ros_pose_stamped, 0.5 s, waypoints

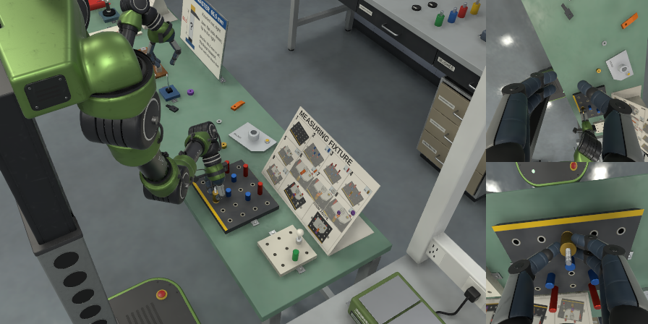R 398 55 61, 1 2 -100, 1 100 2, 13, tips 0 -16 145, 12 15 146, -12 13 146. L 421 460 354, 0 0 -100, 90 -43 0, 32, tips 0 25 146, 12 -24 147, -12 -24 146. Base. Camera -75 -942 1367, 35 60 -72, 86 -50 0
right_pose: {position: {x: 0.3978, y: 0.0550, z: 0.0612}, orientation: {x: 0.005, y: 1.000, z: 0.008, w: 0.005}}
right_gripper: {position: 0.0127}
right_thumb: {thumb_x: 0.0000, thumb_y: -0.0157, thumb_z: 0.1447}
right_index: {index_x: 0.0115, index_y: 0.0148, index_z: 0.1461}
right_middle: {middle_x: -0.0115, middle_y: 0.0132, middle_z: 0.1456}
left_pose: {position: {x: 0.4210, y: 0.4603, z: 0.3539}, orientation: {x: -0.845, y: -0.535, z: -0.001, w: 0.001}}
left_gripper: {position: 0.0319}
left_thumb: {thumb_x: 0.0000, thumb_y: 0.0251, thumb_z: 0.1457}
left_index: {index_x: 0.0115, index_y: -0.0236, index_z: 0.1470}
left_middle: {middle_x: -0.0115, middle_y: -0.0244, middle_z: 0.1464}
base: {forward: 0.0000, left: 0.0000, turn_left: 0.000}

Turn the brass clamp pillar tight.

right_pose: {position: {x: 0.3968, y: 0.0562, z: 0.0625}, orientation: {x: 0.579, y: 0.815, z: -0.001, w: 0.004}}
right_gripper: {position: 0.0000}
right_thumb: {thumb_x: 0.0000, thumb_y: -0.0007, thumb_z: 0.1385}
right_index: {index_x: 0.0115, index_y: 0.0026, index_z: 0.1414}
right_middle: {middle_x: -0.0115, middle_y: 0.0040, middle_z: 0.1418}
left_pose: {position: {x: 0.4210, y: 0.4602, z: 0.3539}, orientation: {x: -0.845, y: -0.535, z: -0.001, w: 0.001}}
left_gripper: {position: 0.0320}
left_thumb: {thumb_x: 0.0000, thumb_y: 0.0253, thumb_z: 0.1457}
left_index: {index_x: 0.0115, index_y: -0.0235, index_z: 0.1470}
left_middle: {middle_x: -0.0115, middle_y: -0.0242, middle_z: 0.1464}
base: {forward: 0.0000, left: 0.0002, turn_left: 0.000}
